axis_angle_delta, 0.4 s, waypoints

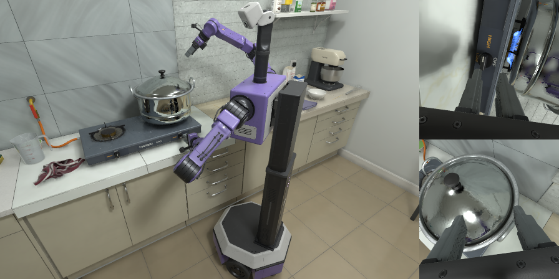R 578 -207 495, 67 17 -72, 24 -97 0, 70. L 446 80 67, 84 -49 -24, 20 -12 97, 24. Base. Camera -274 1063 779, 42 -75 -52, -87 -49 -1

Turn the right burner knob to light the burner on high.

right position: 0.0 0.0 0.0
left position: -2.6 1.5 2.1; rotation: -0.41 -0.47 0.78 0.3
base: 0.0 0.0 0.0
